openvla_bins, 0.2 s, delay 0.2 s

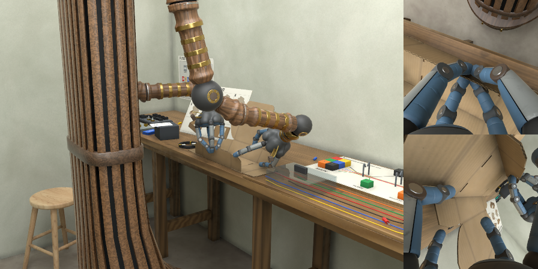R 245 79 1937, -48 40 78, -26 -91 31, 71, tips 0 -49 179, 125 0 171, 0 42 179, -92 0 179. L 49 67 2034, 11 99 -9, -99 10 -8, 0, tips 0 12 179, 12 6 179, 3 -8 178, -9 -3 179. Base. Camera 594, -1 -97 -23

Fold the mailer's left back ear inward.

118 124 142 128 127 128 93 128 128 128 128 128 128 128 128 128 128 128 128 128 128 128 128 128 128 0 128 128 128 128 128 128 128 128 128 128 128 128 128 128 128
